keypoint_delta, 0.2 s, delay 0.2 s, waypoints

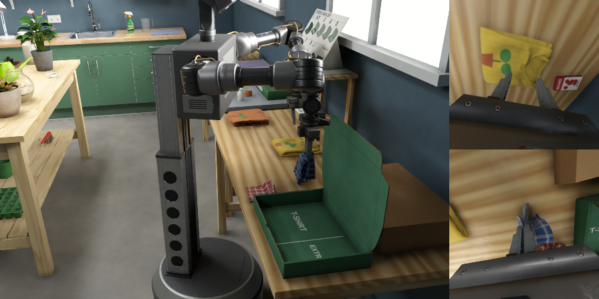R 317 712 1541, 0 100 0, 15 0 -99, 3. L 343 707 1891, 7 99 -13, 99 -6 15, 50. Base. Camera 1658, -1 41 91, 100 2 0

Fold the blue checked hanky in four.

R496521524501500496500500505 L500500500 B500500500
